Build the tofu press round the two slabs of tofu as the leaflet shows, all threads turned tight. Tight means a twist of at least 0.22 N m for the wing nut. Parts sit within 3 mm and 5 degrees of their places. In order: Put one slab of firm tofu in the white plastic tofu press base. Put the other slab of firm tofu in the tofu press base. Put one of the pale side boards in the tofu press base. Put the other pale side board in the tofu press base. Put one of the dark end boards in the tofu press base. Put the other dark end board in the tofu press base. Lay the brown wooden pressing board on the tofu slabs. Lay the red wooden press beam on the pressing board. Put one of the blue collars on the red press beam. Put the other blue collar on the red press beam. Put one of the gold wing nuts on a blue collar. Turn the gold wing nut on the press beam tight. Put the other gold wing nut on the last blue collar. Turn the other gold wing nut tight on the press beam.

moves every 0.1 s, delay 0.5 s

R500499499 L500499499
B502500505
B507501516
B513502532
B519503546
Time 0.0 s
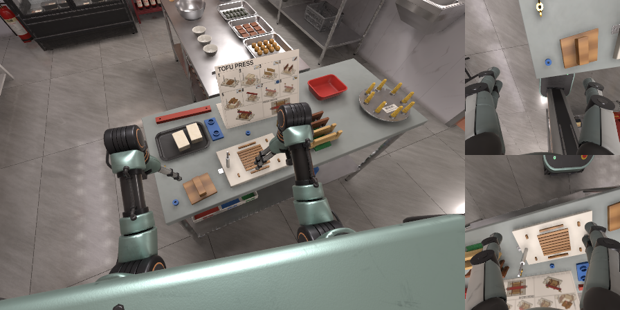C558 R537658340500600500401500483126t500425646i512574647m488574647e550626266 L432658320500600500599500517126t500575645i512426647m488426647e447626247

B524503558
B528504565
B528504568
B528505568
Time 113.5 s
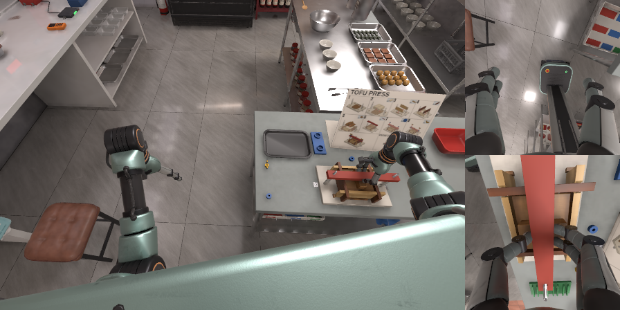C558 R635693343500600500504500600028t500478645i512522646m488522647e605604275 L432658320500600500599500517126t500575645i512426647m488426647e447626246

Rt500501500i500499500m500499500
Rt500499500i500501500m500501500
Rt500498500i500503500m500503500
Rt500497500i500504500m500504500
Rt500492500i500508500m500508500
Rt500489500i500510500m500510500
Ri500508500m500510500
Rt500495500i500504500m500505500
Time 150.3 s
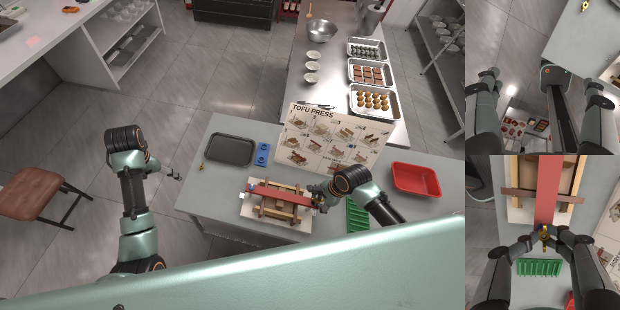C558 R577685313497600508508492599007t500487644i512512647m488511646e604611234 L432658320500600500599500517126t500575645i512426647m488426647e447626247

Rt500496500i500503500m500504500
Rt500487501i500514500m500515500
Rt500484501i500520499m500522499
Rt500488501i500515500m500515500
Ri500507500m500507500
Rt500498500
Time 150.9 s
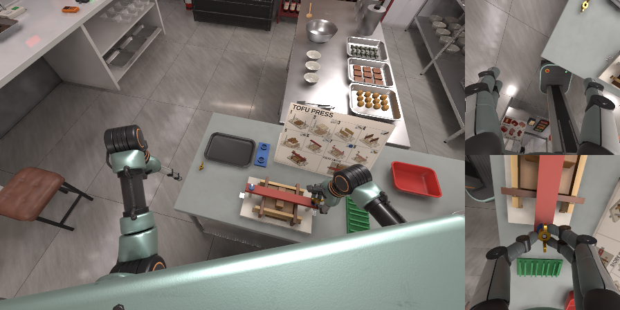C558 R577685313497600508508492599014t500483645i512516647m488514647e604611234 L432658320500600500599500517126t500575645i512426647m488426647e447626247

Ri500499500
R499498500
R499495506496500498500
R497492512492499496500
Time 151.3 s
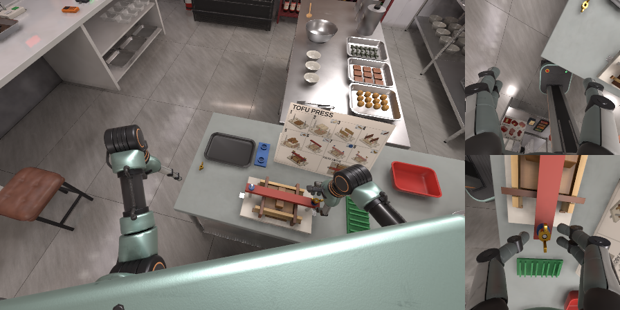C558 R577685312496600508508493599045t500470646i512532647m488531646e604611234 L432658320500600500599500517126t500575645i512426647m488426647e447626247

R489494512494496497500
R483497511498492499500
R485498516500488500500
R493499521500485500500
R506499519500485500500
R517499513501485500500
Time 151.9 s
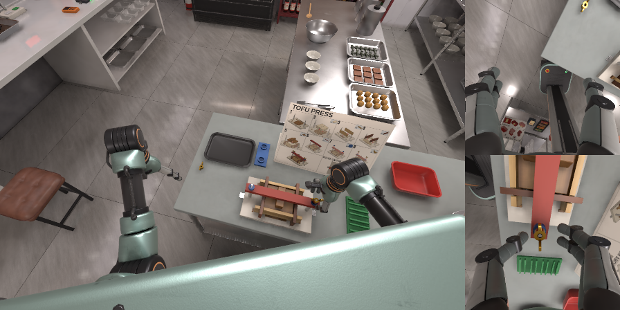C558 R576684316499600502507498600046t500468646i512531647m488531646e600615239 L432657321500600500599500517126t500575645i512426647m488426647e447626247

R523500499501485499500
R521500485501485499500t500502500
R508500474500484500500
R493500469500484500500t500498500
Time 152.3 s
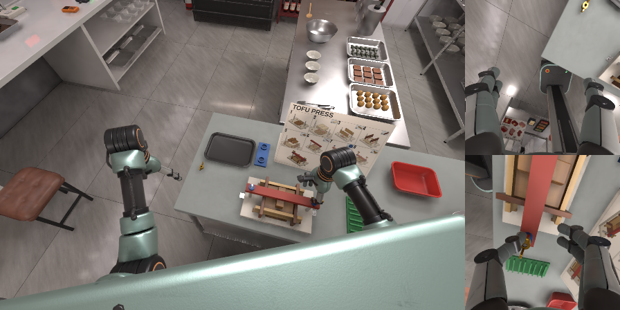C558 R572683324499600499488501599048t500466646i512531647m488531646e591621248 L432658320500600500599500517126t500575645i512426647m488426647e447626247

R478500477500485500500t500496500
R470499490500485500500t500495500
R471498507500485500500
R480499519500485500500
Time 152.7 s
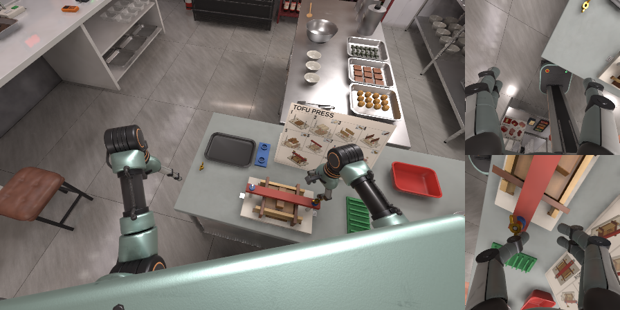C558 R578683323500600500469500595043t500471645i512531647m488531646e598617245 L432658320500600500599500517126t500575645i512426647m488426647e448626246

R496500522500485500500
R511499518500485500500t500504500
R523499506501485499500t500503500
R525499492501484500500t500503500
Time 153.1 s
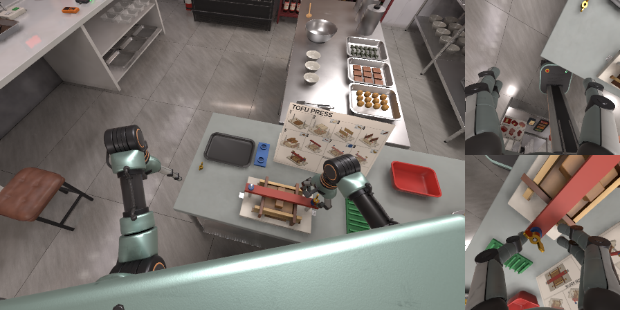C558 R571684315500600500447500585047t500467645i512531647m488531646e593619239 L431657320500600500599500517126t500575645i512426647m488426647e446626247

R518500477500484500500
R504500470500485500500t500498501
R488500471500485500500t500496501
R476499479500485500500
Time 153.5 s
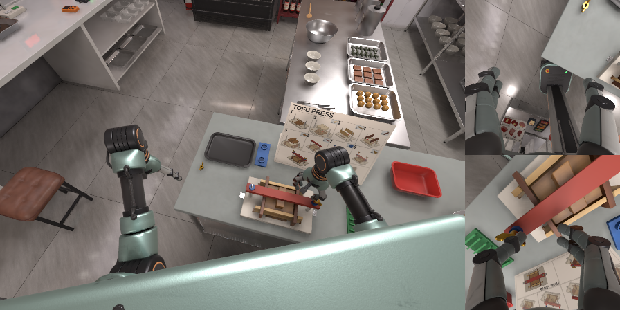C558 R570683323500600500428500569047t500467645i512531647m488531646e590621246 L432658320500600500599500517126t500575645i512426647m488426647e448626247

R473499494500485500500t500498500
R475499509500485500500
R488499519500486500500
R502499521500485500500t500504500
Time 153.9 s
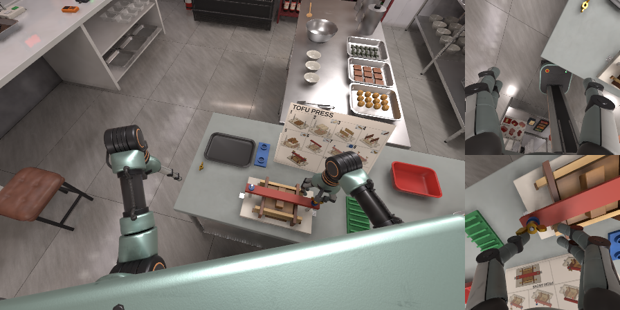C558 R574684315500600500414500550044t500470645i512531647m488531646e595617237 L432658320500600500599500517126t500575645i512426647m488426647e447626247

R517499514500485500500t500503500
R526500502501485500500
R525500486501484500500
R517500473500484500500
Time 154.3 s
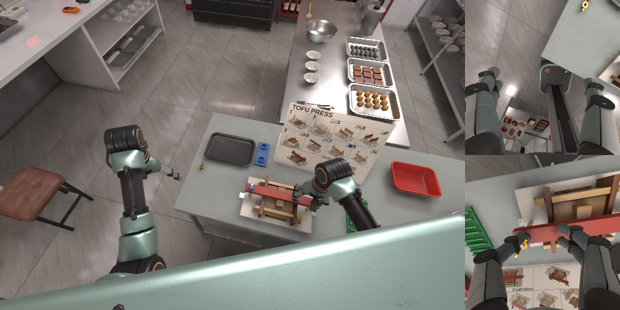C558 R565684314500600500405500532050t500464646i512531647m488531646e586622237 L432658321500600500599500517126t500575645i512426647m488426647e447626248

R502499468500485500500t500496500
R487499471500485500500
R477499485500485500500t500498500
R474499500500485500500t500501500
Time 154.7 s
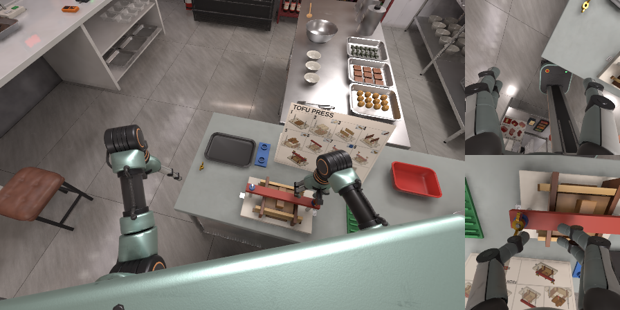C558 R570684318500600500401500511043t500471645i512531647m488531646e591621241 L432658320500600500599500517126t500575645i512426647m488426647e448626247

R482499513500485500500
R494499521500485500500t500505500
R511499520500485500500
R523500513500485500500
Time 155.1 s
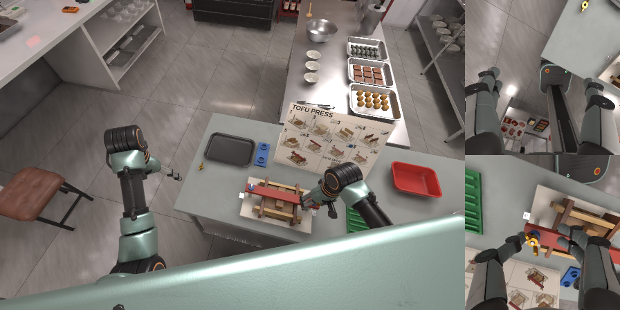C558 R571684308500600500401500487048t500466646i512531647m488531646e596616233 L432657320500600500599500517126t500575645i512426647m488426647e447626247

R526500500501489500500
R524499490501493500500t500497500
R515499484500497500500t500496500
R507500485
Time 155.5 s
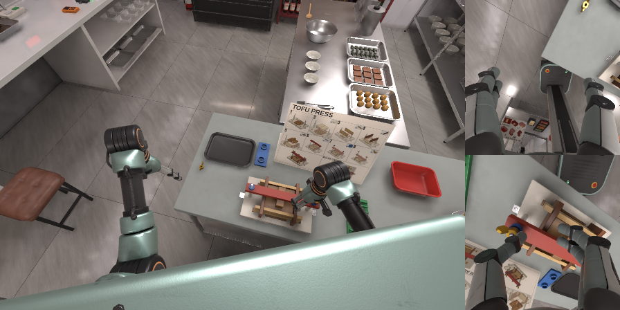C558 R565684313500600500407500462045t500469646i512531647m488531646e588621237 L432658321500600500599500517126t500575645i512426647m488426647e448626248

R506501496t500498500
R507502506t500499500
R505502508t500501500
hold
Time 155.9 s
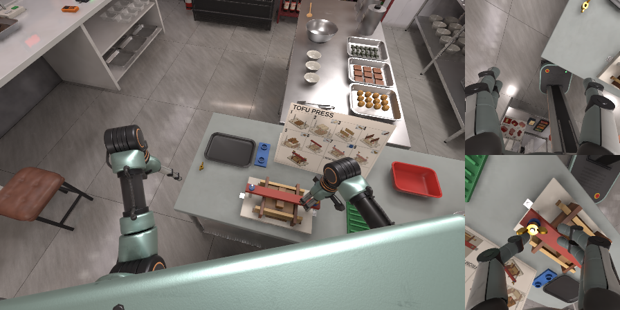C558 R573684312500600500414500450043t500471645i512531647m488531646e597616236 L432658320500600500599500517126t500575645i512426647m488426647e447626246

hold
R500498498
Rt500504500i500495500m500496500
R500499499500497500500t500505500m500495500
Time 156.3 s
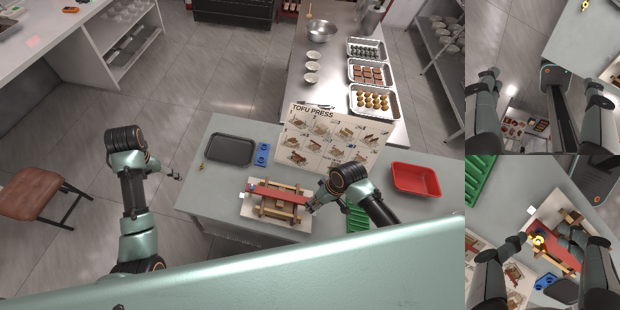C558 R577685312500600500414500449047t500467645i512531647m488531646e601614237 L432658321500600500599500517126t500575645i512426647m488426647e447626247

R500499499500494500500t500505500i500494500
Rt500505500i500494500m500495500
R499499499t500505500i500494500m500495500
Rt500505500i500494500m500495500
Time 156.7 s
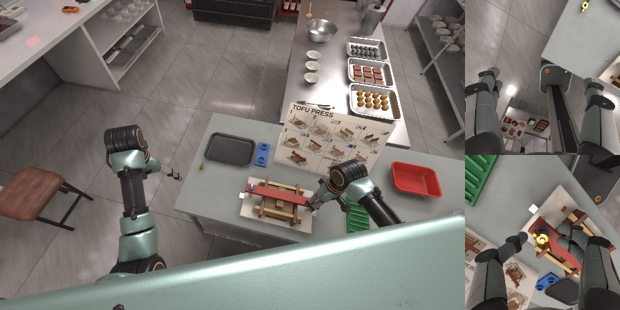C558 R577685312500600500414500449046t500468646i512531647m488531646e601614237 L432658320500600500599500517126t500575645i512426647m488426647e447626247

Rt500505500i500494500m500495500
Rt500505500i500494500m500495500
Rt500505500i500494500m500495500
Rt500505500i500494500m500495500
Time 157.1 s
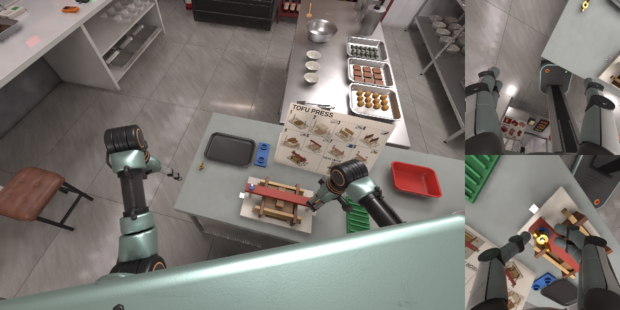C558 R578685312500600500417500445034t500474646i512524647m488525646e601614237 L432658320500600500599500517126t500575645i512426647m488426647e447626247

Rt500505500i500494500m500495500
Rt500505500i500494500m500495500
R499499499501501500500t500499500i500494500m500495500
R499499498500507500500t500499500i500494500m500499500
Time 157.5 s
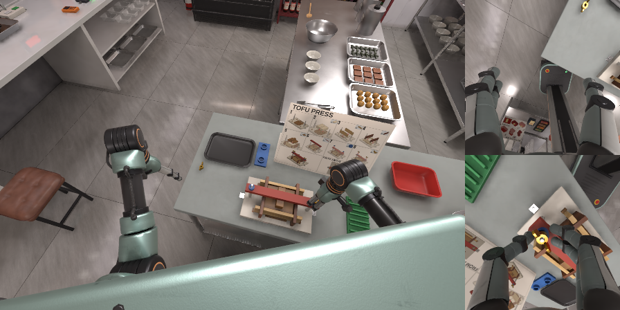C558 R577685312500600500417500445023t500479645i512518647m488520646e601614237 L432658320500600500599500517126t500575645i512426647m488426647e447626247

R499499498500515500500i500494500m500500499
R498499499500527500500t500513495i500493496m500493497
R498500498500536500500t500521491i500489493m500486494
R498499498500541500500t500515494i500495496m500489496
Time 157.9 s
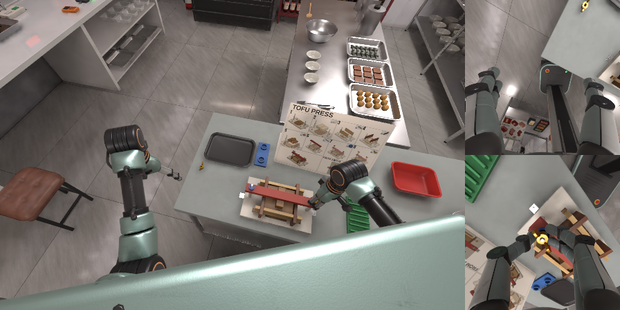C558 R577685312500600500416500445012t500484646i512511647m488515647e601614237 L432658320500600500599500517126t500575645i512426647m488426647e447626247

R497499499500543500500i500497498m500488496
R496499499500543500500t500514494i500497499m500485495
R496498499500543500500t500517492i500495497m500483493
R497499500500543500500
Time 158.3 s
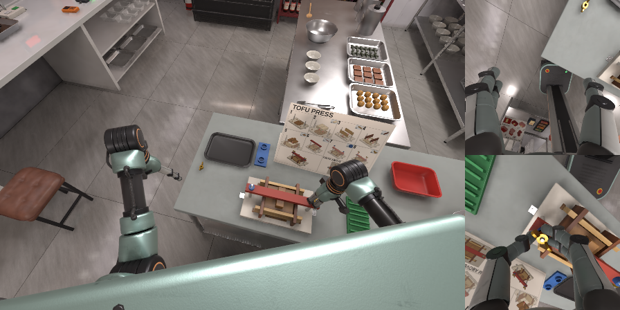C558 R577685312500600500404500472007t500484645i512503645m488515646e601614237 L432658320500600500599500517126t500575645i512426647m488426647e447626247

R497499501500543500500t500519491i500493497m500481492
R498498501500542500500t500520490m500480491
R498499501501542500500t500518492i500495498m500481493
R498499501501543500500t500520490i500494496m500479491
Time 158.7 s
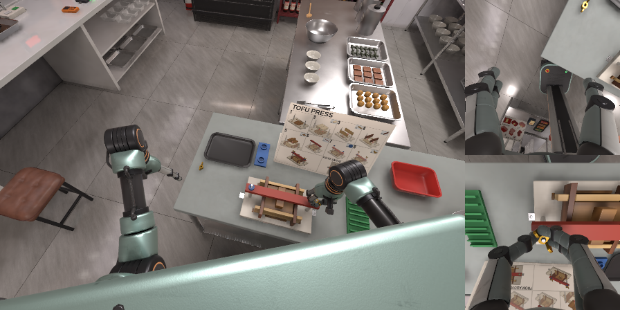C558 R576685312500600500404500528004t500487645i512501643m488515647e600615237 L432658320500600500599500517126t500575645i512426647m488426647e447626247

R499499501500543500500t500522488i500492495m500477490
R499499502500543500500t500523487m500476489
R500499502500541500500
R500499501500532500500
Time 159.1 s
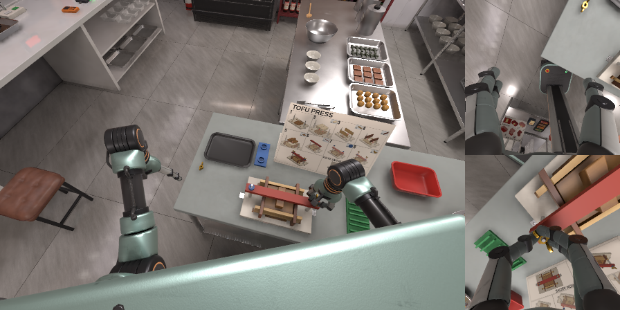C558 R576685312500600500439500580003t500487645i512499643m488515647e599615237 L432658320500600500599500517126t500575645i512426647m488426647e447626247

R501499501500522500500m500475489
R501499500500512500500
Rt500523488i500494497m500477490
hold
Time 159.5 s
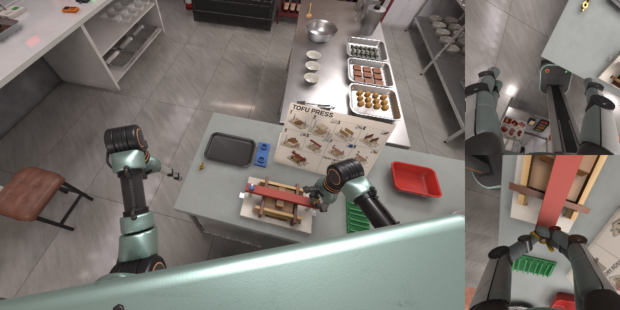C558 R575686313500600500506500600003t500487645i512498642m488516647e598616238 L432658321500600500599500517126t500575645i512426647m488426647e447626247

hold
Rt500512495i500497499m500487496
R501499500t500499500i500500499m500499500
Rt500498500i500501500m500501500
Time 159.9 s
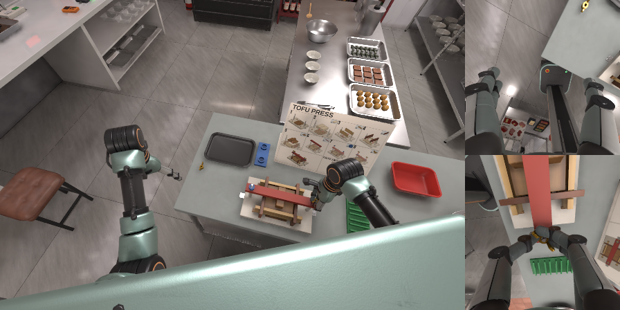C558 R575686314500600500531500595003t500487645i512498642m488516647e598616238 L432658321500600500599500517126t500575645i512426647m488426647e447626247

R501499500500502500500t500498500i500503500m500503500
R500499499t500498499i500504500m500504499
Rt500493500i500515502m500507499
Rt500485500i500524503m500514499
Rt500484500i500527504m500511500
Rt500493500i500520503m500504500
Ri500509501
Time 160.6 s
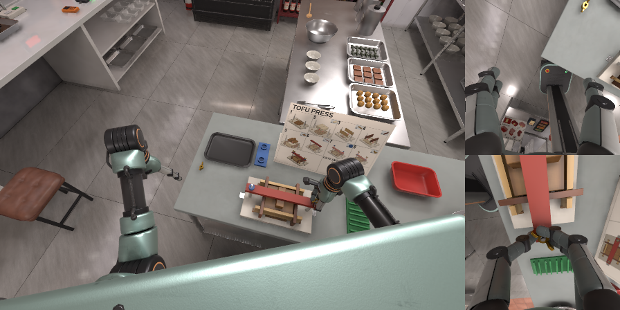C558 R576685314500600500532500595008t500483645i512499642m488519648e598616238 L432658320500600500599500517126t500575645i512426647m488426647e447626247

R499496499t500503500m500497500
R499489499
R499480499
R498471501500498500500i500500501
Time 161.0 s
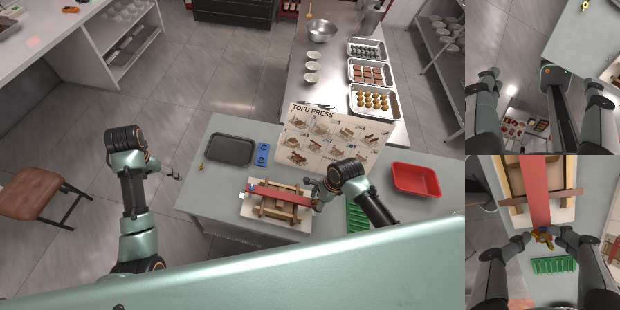C558 R576685314500600500533500594036t500471645i512519645m488530647e598616238 L432658320500600500599500517126t500575645i512426647m488426647e447626247

R493470506500492500500
R485478514500484500500
R476490523500476500500
R468502531500468499500
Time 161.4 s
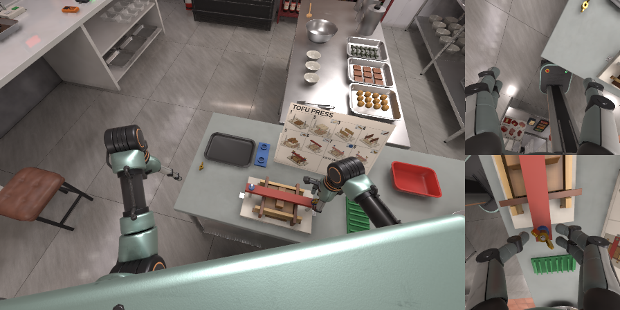C558 R575682314500600500533500594040t500471645i512528646m488528647e601614238 L432658320500600500599500517126t500575645i512426647m488426647e447626247

R465510533500465499500
R466511532500466500500
R473509525500472500500
R482506517500480499500
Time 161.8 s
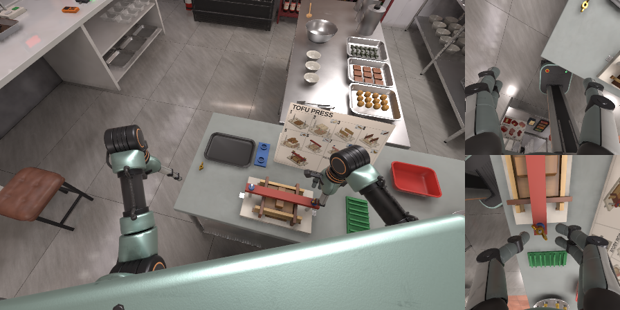C558 R572673317500600501521499598040t500471645i512528647m488528647e600615242 L432658321500600500599500517126t500575645i512426647m488426647e447626247

R491503508501489499500
R496501502501495500500
hold
R500499499
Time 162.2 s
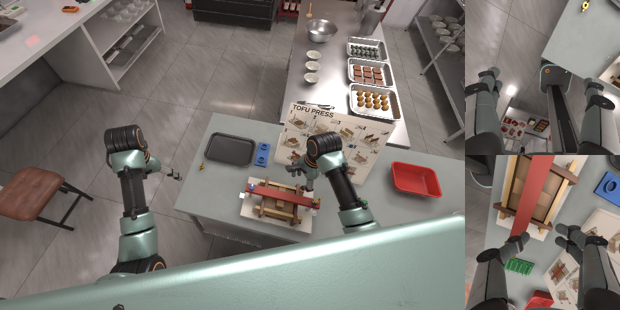C558 R559676331500600500473500596040t500471645i512528647m488528647e577626253 L432658320500600500599500517126t500575645i512426647m488426647e448626247

hold
B501503500
B505510500
B510521500
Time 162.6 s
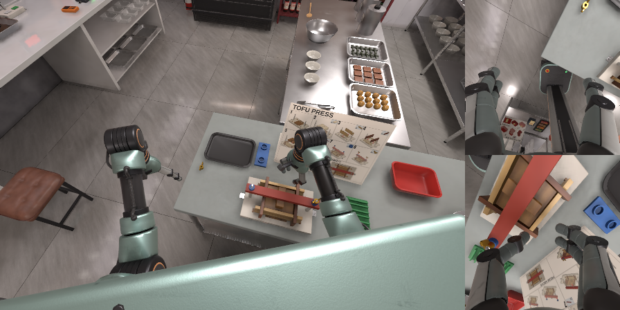C558 R554678336500600500454500589040t500471645i512528647m488528647e568627258 L432658320500600500599500517126t500575645i512426647m488426647e447626247

B515533500
B520543500
B523550500
B526555500
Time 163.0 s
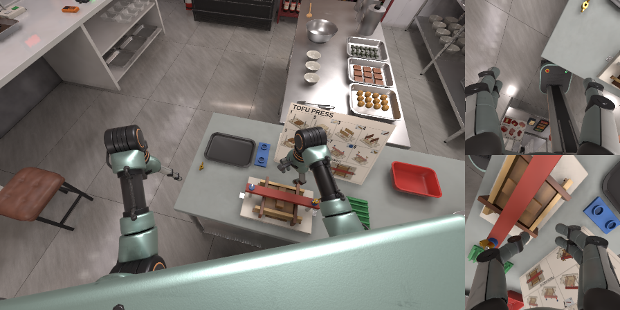C558 R553678336500600500454500589040t500471645i512528647m488528647e566627258 L431657320500600500599500517126t500575645i512426647m488426647e445626247

B526557500
B527558500
B526555500
B524551501
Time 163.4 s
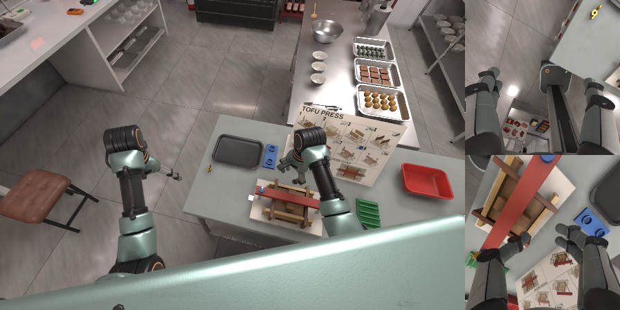C558 R552678336500600500454500589040t500471645i512528647m488528647e565627259 L430657321499600500599501517126t500575645i512426647m488426647e444626247

B520544501
B517537500
B512527500
B506515500
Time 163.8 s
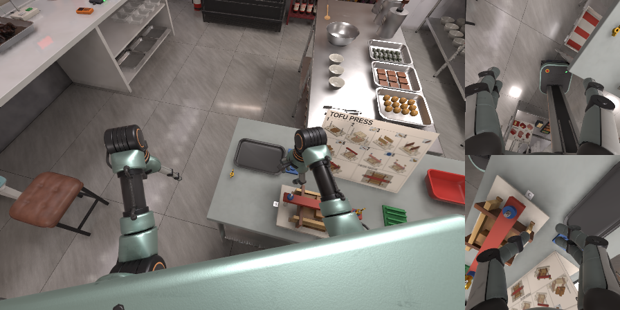C558 R554678336500600500454500589040t500471645i512528647m488528647e569627258 L432658320500600500599500517126t500575645i512426647m488426647e448626247

hold
hold
hold
hold
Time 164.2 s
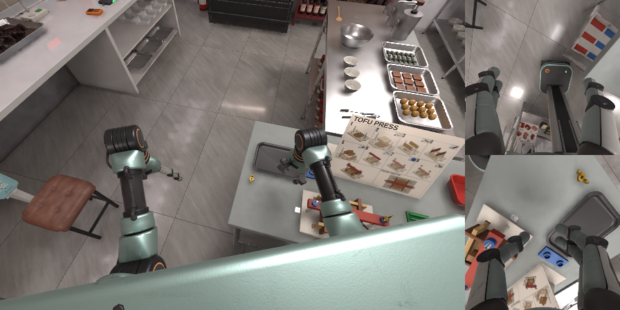C558 R554678336501600500454500589040t500471645i512528647m488528647e570627257 L433658320500600500599500517126t500575645i512426647m488426647e449626246

hold
hold
hold
hold
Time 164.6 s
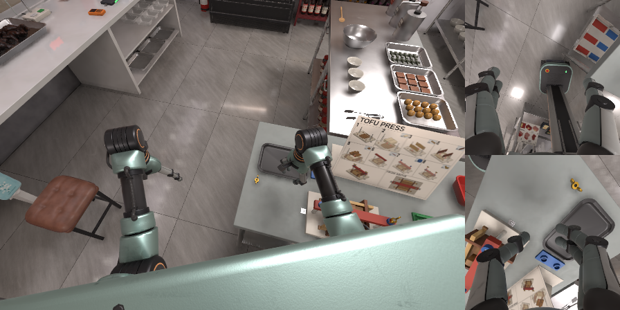C558 R554678336500600500454500589040t500471645i512528647m488528647e568627258 L432657320500600500599500517126t500575645i512426647m488426647e447626247

hold
hold
R495503501500496500500i500499500
R489508504500492500500
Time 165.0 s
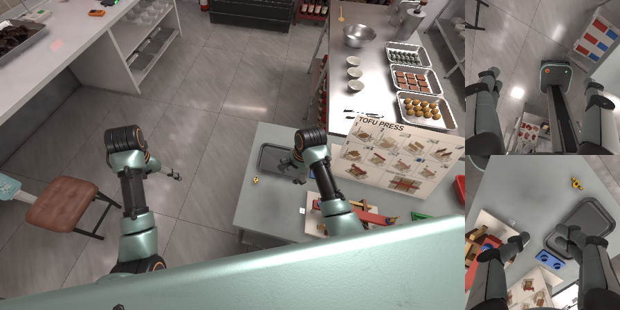C558 R554678336500600500454500589040t500471645i512528647m488528647e568627258 L432658320500600500599500517126t500575645i512426647m488426647e448626247

R481514508500486500500
R474521511500479500500
R468526515500473500500
R465530516501470500500
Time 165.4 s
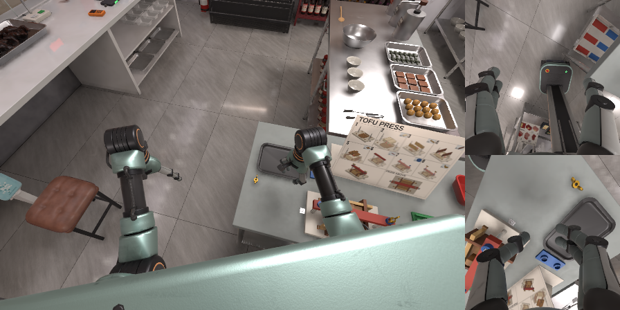C558 R553678336500600500454500589040t500471645i512528647m488528647e568627258 L432658320500600500599500517126t500575645i512426647m488426647e447626247

R464531516501471500500
R467529514501473500500
R474524511501478500500
R481520508500483500500
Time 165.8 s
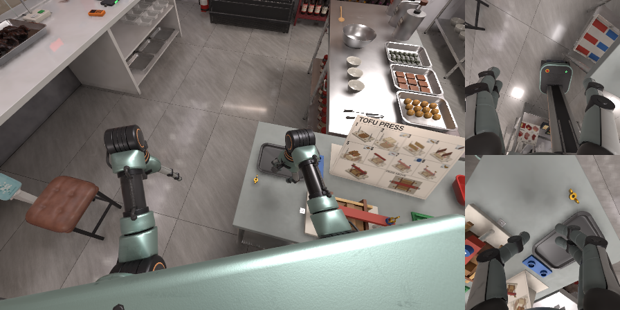C558 R546685340500600500436500577039t500471645i512527647m488528647e559628261 L432658320500600500599500517126t500575645i512426647m488426647e447626247

R489513504500490500500
R496507501
R499502500501499501500
hold
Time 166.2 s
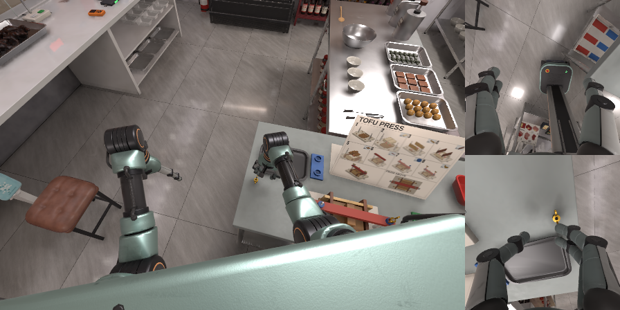C558 R530700347500600500408500539039t500471645i512527647m488528647e544624272 L432658320500600500599500517126t500575645i512426647m488426647e448626247

hold
R500505499500501500500t500504500i500496500m500496500
R500511499m500495500
R500519499t500502500i500499500m500499500
